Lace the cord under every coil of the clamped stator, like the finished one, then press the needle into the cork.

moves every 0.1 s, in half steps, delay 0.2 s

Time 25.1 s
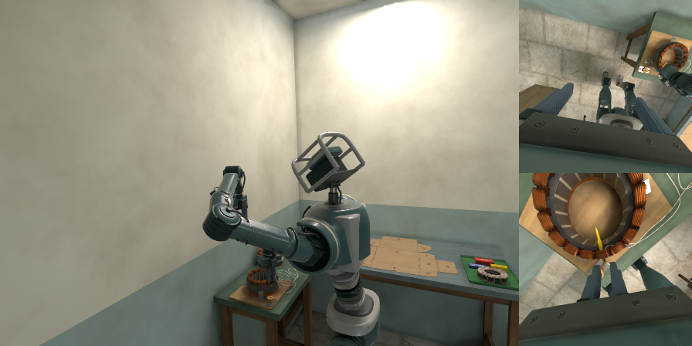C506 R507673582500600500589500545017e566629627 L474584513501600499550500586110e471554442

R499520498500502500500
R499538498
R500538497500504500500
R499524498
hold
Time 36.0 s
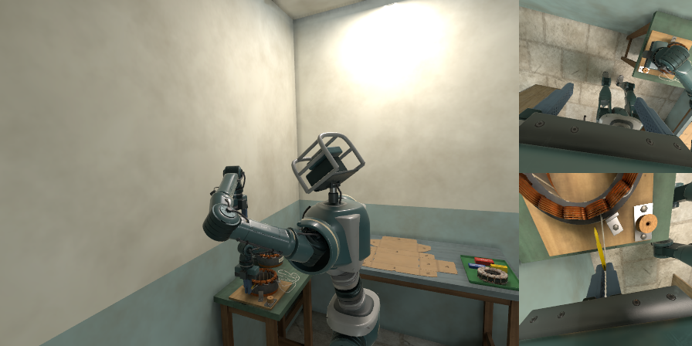C506 R475679568500600500586500449005e541630606 L474584513501600499550500586110e471554442

R485500545498528501500
R519500553e531508529
R539500554501504502500e544514540
R540500545
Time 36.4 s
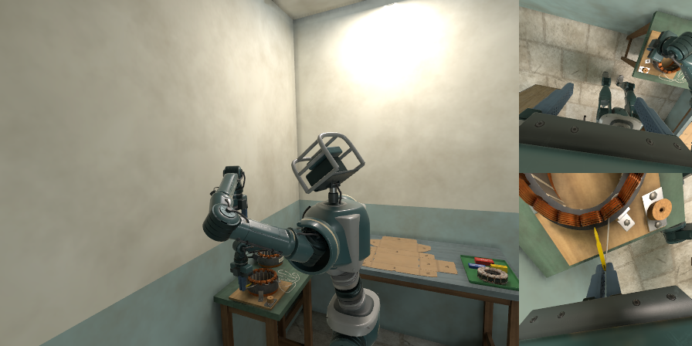C506 R473679576500600499577500436005e542629608 L474584513501600500550500586110e471554442

R529502533
R518504522
R510504510499500498510
R505502504499500498509
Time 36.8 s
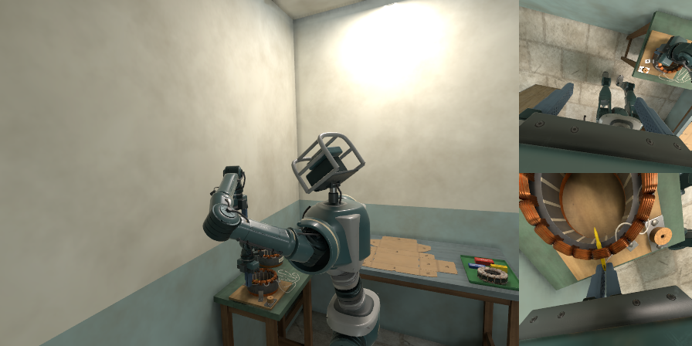C506 R480679584500600500576500435005e549631614 L474584513501600499550500586110e471554442

hold
hold
R499488498500500500503
R499464498
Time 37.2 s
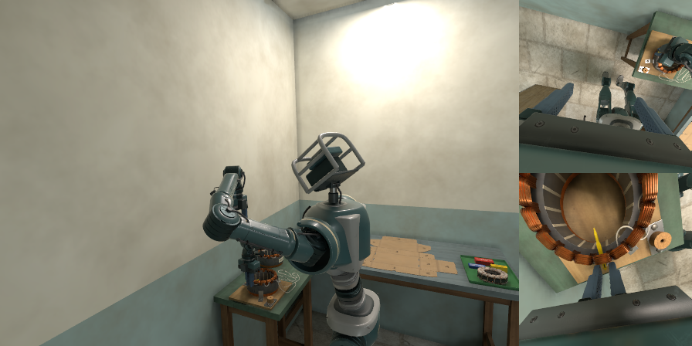C506 R480679585500600500576499435014e549631615 L474584513501600499550500586110e471554442

R511456512
R534472540
R546490553
R538500546
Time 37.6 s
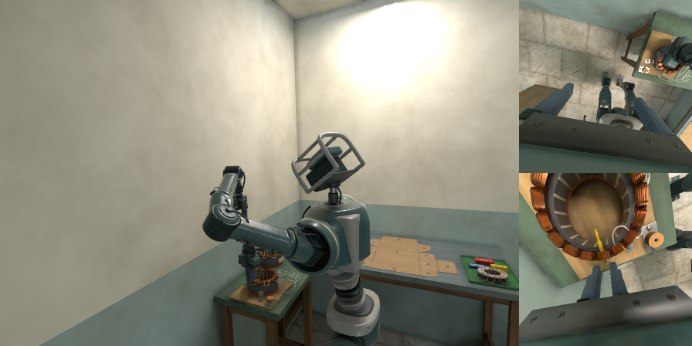C506 R485673590500600500576500435017e551629619 L474584513501600500550500586110e471554442

R523502525
R510504510
R502502503
hold
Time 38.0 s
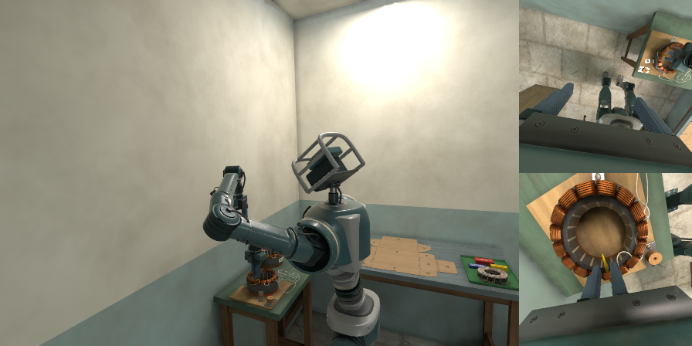C506 R489673594500600499576500435017e558629623 L474584513501600500550500586110e471554442

hold
R500518503502498499500
R501534504503494500500
R502536503500494500500
R501524502500496500500
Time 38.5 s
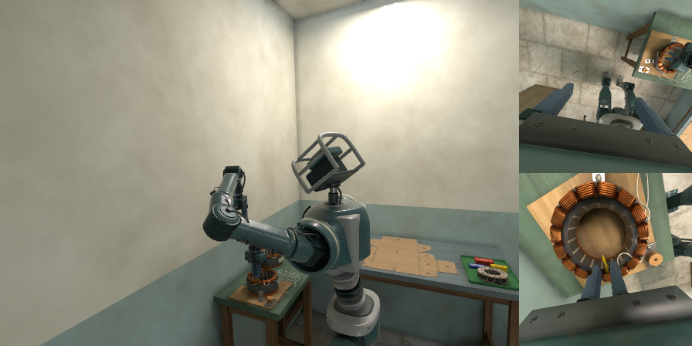C506 R489675595501600500577500436017e558629623 L474584513501600499550500586110e471554442

R500512500
hold
hold
R500500500500500500483
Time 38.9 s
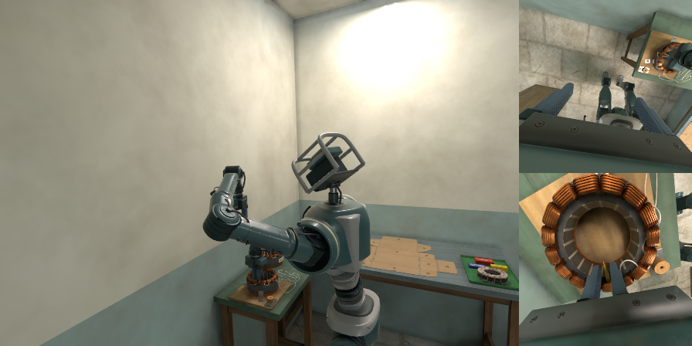C506 R489680595500600500579500438017e559630623 L474584513501600499550500586110e471554442

hold
hold
hold
hold
hold
